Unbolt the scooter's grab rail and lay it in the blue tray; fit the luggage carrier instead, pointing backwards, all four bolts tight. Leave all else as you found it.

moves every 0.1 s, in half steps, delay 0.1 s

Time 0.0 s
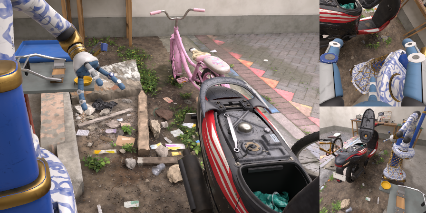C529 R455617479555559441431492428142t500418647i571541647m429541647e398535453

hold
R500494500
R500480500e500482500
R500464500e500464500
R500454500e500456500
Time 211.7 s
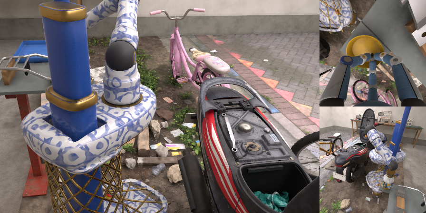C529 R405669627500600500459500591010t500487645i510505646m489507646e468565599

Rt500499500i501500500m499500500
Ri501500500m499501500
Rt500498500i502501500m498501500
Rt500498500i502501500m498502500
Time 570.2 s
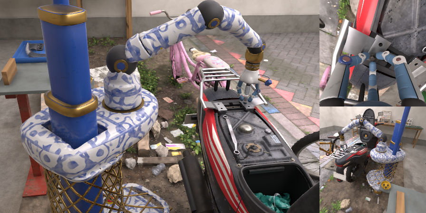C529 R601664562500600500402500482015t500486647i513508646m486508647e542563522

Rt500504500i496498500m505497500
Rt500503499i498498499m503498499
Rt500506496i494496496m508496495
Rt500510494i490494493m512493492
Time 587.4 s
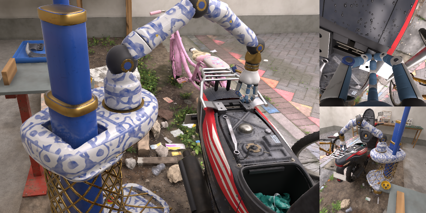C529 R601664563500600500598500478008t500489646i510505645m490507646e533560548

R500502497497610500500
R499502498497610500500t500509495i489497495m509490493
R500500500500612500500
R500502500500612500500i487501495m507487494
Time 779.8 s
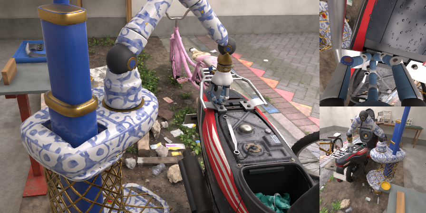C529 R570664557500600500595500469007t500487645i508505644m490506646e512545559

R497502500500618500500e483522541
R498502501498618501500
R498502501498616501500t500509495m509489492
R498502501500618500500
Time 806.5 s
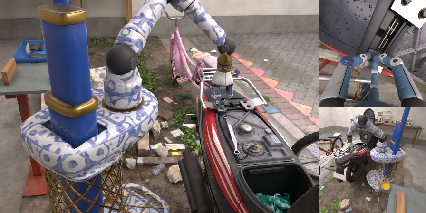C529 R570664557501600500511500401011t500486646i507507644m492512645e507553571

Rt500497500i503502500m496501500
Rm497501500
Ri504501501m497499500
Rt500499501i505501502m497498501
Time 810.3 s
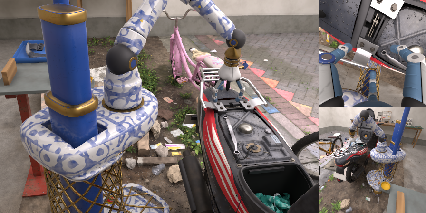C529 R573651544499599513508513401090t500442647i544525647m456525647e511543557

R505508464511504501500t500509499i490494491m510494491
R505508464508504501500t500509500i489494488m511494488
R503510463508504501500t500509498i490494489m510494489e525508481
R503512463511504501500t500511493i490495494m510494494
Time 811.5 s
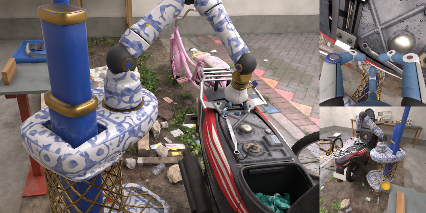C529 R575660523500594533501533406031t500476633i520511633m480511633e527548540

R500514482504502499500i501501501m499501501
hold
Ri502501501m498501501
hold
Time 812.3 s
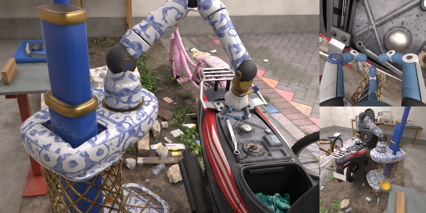C529 R574662520500593536500536407030t500477633i520512633m480511633e530549537

hold
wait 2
R499506498
R495514497
R493522495
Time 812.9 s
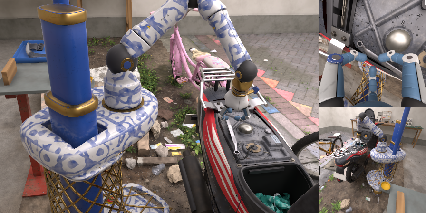C529 R574663520500593536500536407030t500477633i520512633m480511633e530550537

R493526495
R495526497
R496524498
R500518500
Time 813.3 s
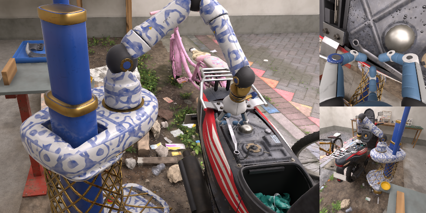C529 R573668519500593536500536407030t500477633i520512633m480511633e533553536

R501510502
R500504500
hold
hold
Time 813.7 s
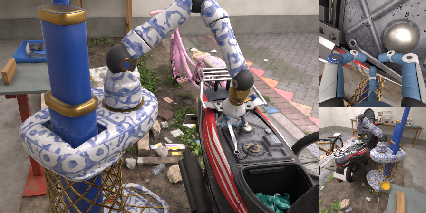C529 R573670519500593536500536407029t500477633i519511632m480511633e533553536

Rt500503500i498499501m503498500
Rt500506500i496498501m504497500
Rm505497500
Ri495497500m505497500
Rt500503500i500500499m505498500
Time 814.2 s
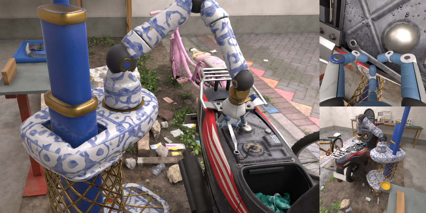C529 R573670519500593536500536407021t500481632i516509633m485508633e533553536

Rt500503500
Rt500504500
hold
Rt500504501
Rt500500499i497499499m503498498
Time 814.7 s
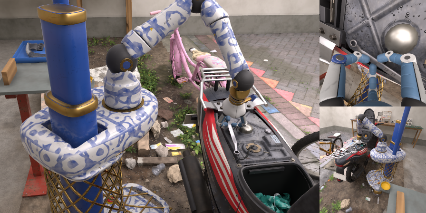C529 R573670519500593536500536407017t500485632i517509632m488507633e533553536

Rt500502498i494497496m506496495
Rt500504497i491495494m509494493
hold
Ri492497496m508496495
hold
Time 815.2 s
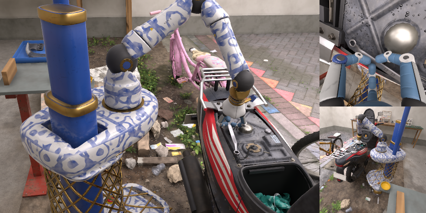C529 R573670519500593536500536407011t500488629i515506630m489504631e533553536

hold
R500494500497502500500
R500488500494502500500
R500482503492500499500
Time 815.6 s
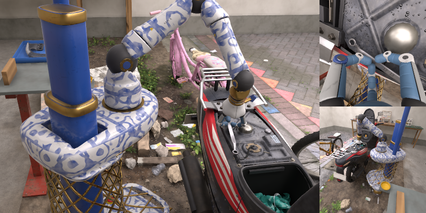C529 R573670519500594535499535406010t500488629i514506631m489503631e532552537

R501476504487500501500t500500501i494499497m507499496
R501468504479500500500t500497502i497501499m504501498
R500464503476500500500
R498464501484500500500
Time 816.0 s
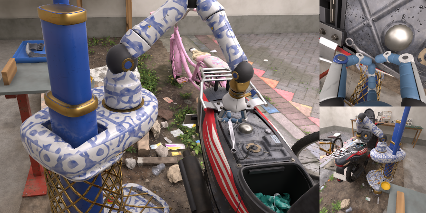C529 R573663520500598522500522402011t500488629i515507632m489504632e526548544

R500464500
R502468499t500498502e484488509
R500472500
R503484503500496500500
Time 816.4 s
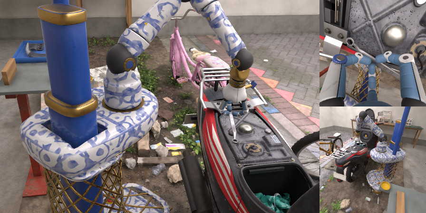C529 R573657519500598519499519402011t500487629i515507632m489504632e522545546

R502494506500492500500
R505498512498486501500
R506498516498482501500
R508498522500476500500
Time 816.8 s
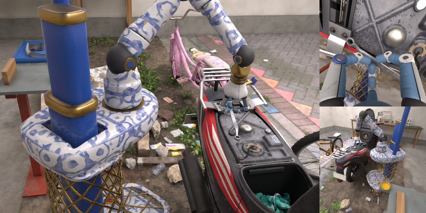C529 R574655521498598519507519402011t500487629i515507632m489504632e521545547

R509498526500472500500
R511496528500468500500
R509496529500466500500
R511496531502466499500
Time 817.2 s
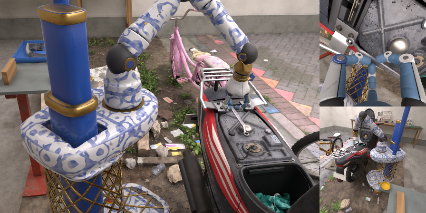C529 R576655527494598518528519406011t500487629i515507632m489504632e522546548

R512498529502468499500
R512500529500466500500
R512500529500466500500
R511500531500468500500
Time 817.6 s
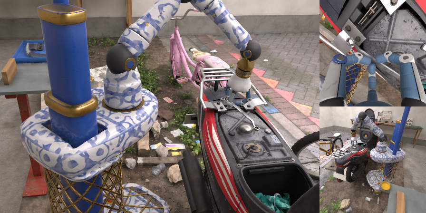C529 R578655533490598516551519416011t500487629i515508632m489504632e523548549

R511502531500468500500
R511502531500466500500
R512502532502466499500
R512502529502468499500
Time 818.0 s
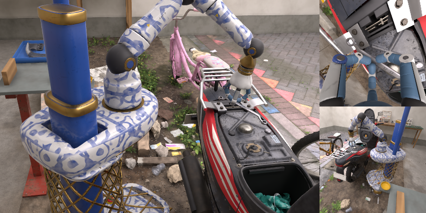C529 R581655541486598513573519434012t500487629i515508632m489504632e524550551

R511504528500470500500
R508504522500474500500e505516515
R506502519500480500500e502512511
R505500515500486500500
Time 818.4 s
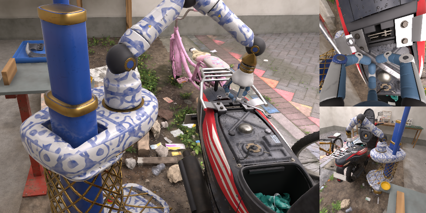C529 R583656545484598510583519448012t500487629i515508632m489504632e525553553

R502500509500490500500
hold
hold
hold
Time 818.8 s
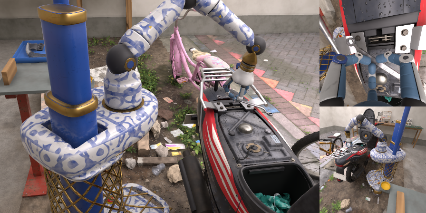C529 R583656547483598509586519453012t500487629i515508632m489504632e525553553

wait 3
R503504500
R505508503501500502500
R507514505
R507518505503498503500
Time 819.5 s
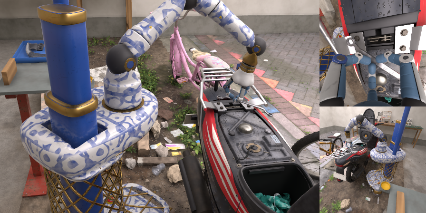C529 R584658547482598510586520453012t500487629i515508632m489504632e527555553

R507516505
R507514502501500502500
R504510502503500503500
R503510500
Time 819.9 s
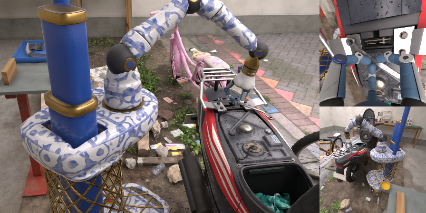C529 R585661548480597511586523454012t500487629i515508632m489504632e530559553

R500508500499500498500
R500502500495500491500
R498498501494500490500
R498498501495500491500
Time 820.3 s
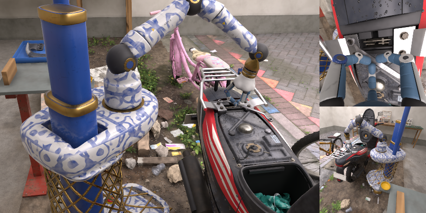C529 R585663548483598509587519454012t500487629i515508632m489504632e528558554

hold
hold
hold
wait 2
R500500500499494498500
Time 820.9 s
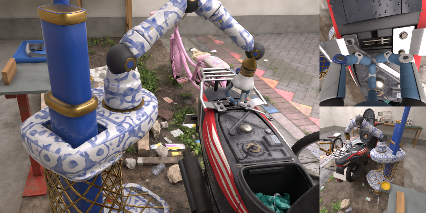C529 R585663548485599508587516454012t500487629i515508632m489504632e527557555

R499500498499488498500
R497500500500490500500
hold
R498500501
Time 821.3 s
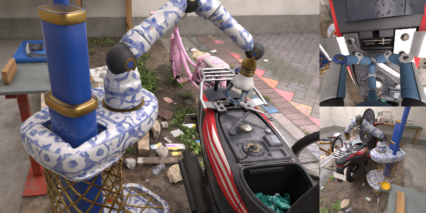C529 R585663548485599507590516459012t500487629i515508632m489504632e527557555

R497500503
R496498501
R496498501
R497500503499496498500
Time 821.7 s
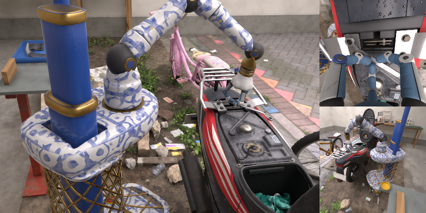C529 R584663549485599507590516459012t500487629i515508632m489504632e527557555

R498500504500494497500
R500498506498494494500
R500498503496494493500
R499500498496502493500
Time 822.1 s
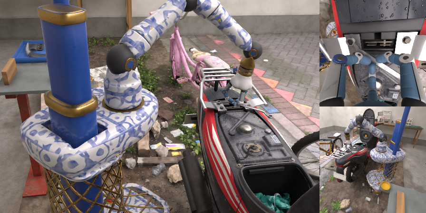C529 R584663549488599504592512463012t500487629i515508632m489505632e525556556

R498500494496510493500
R498500494496514493500
R498500494498512494500
R500500497499502496500t500500502i496498498m505499497
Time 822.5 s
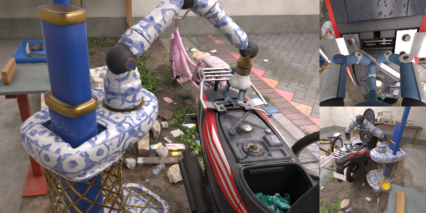C529 R584663548493600503589508456012t500487629i515508632m489505632e523554557

R503500503499492498500
R505500503501492502500
R506500498501498504500
R505500496
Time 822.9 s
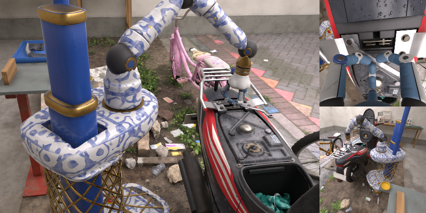C529 R584663549493600503591508459012t500487629i515507633m489504633e524555557

hold
Rt500500501i495499497m506499496
hold
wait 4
R502498499503500500500t500499502m504500497
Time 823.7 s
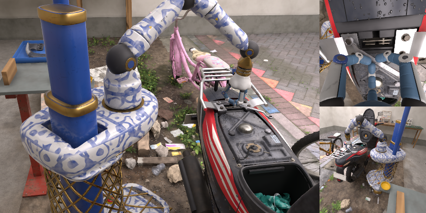C529 R585663548492600503591509459011t500488629i515506633m490503633e524555557

Rt500496503i499502499m499503499
R502500499500500500500t500492503i502504499m494506499
Rt500490503i504505500m492507500
Rt500491503m492506500
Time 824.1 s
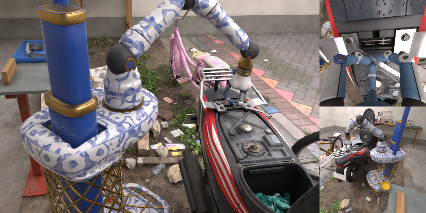C529 R585663548492600504591509459018t500483631i516509632m487507632e524555556

Rt500496501m495503500
Rm498501500
hold
R500496500
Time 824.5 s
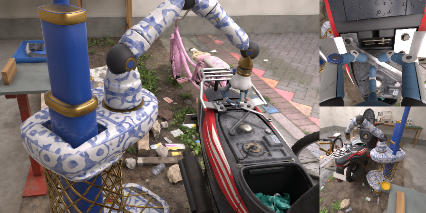C529 R585663548492600504591509459029t500477633i519511633m481511632e524555556

R500490500t500501500
R504484499
R510478496
R526478491500504500500
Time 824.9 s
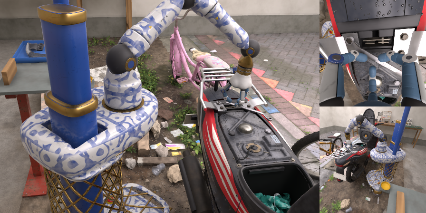C529 R586660548492600504591509459028t500478633i519511633m481511632e524554556

R548482479499508498500
R569492469499510498500e541538486
R586498462499512498500e556556476
R594506461500514497500e561564463
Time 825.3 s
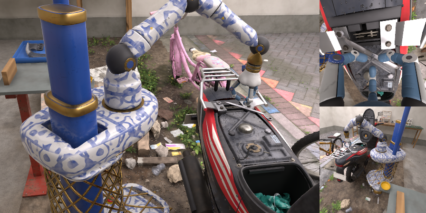C529 R597658543492600504588509453028t500478633i519511633m481511632e532562552

R592510463500512497500e560568456
R580516470500510497500e553570457
R567526476500506497500
R555532484500504497500
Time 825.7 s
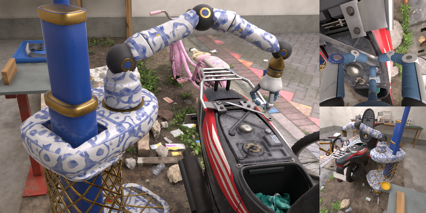C529 R616660536493600503584508446028t500478633i519511633m481511632e544577542

R547536491
R537540494
R527538495
R517532496
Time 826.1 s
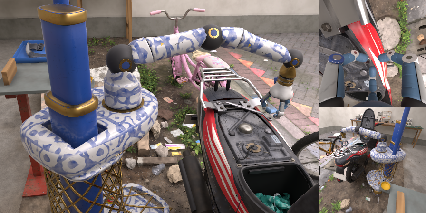C529 R625668533494600503583507445028t500478633i519511633m481511632e550592534

R507524496
R503516497
R500508497
hold
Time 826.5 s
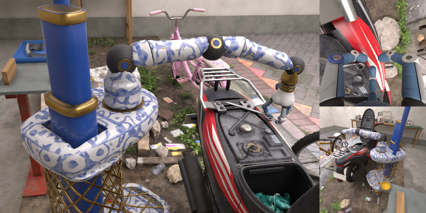C529 R627673533494600504583507445028t500478633i519511633m481511632e551596532

hold
hold
R496500493
R494500487
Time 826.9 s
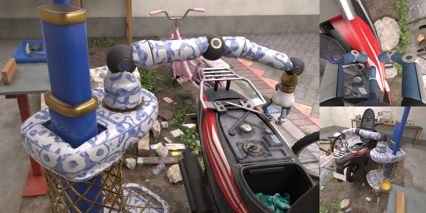C529 R627673532494600504583507445028t500478633i519511633m481511632e551595533

R493498485
R494498484
R493500482
R491500484
